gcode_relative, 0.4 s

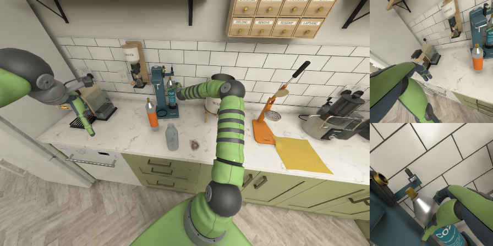R 861 -509 1132, 88 26 -40, 31 -95 7, 63, tips 14 4 147, 22 81 144, 6 84 144. L 520 37 1319, 0 0 -100, -100 0 0, 118, tips 15 27 141, 23 -110 144, 6 -110 144. Camera 40 -51 1638, 57 -43 -70, -60 -80 0

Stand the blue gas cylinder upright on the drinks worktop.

T1 G91 G1 X0.1 Y0.7 Z18.4 A0.0 B-0.3 C0.0 S48.1
T2 G91 G1 X0.0 Y0.1 Z0.0
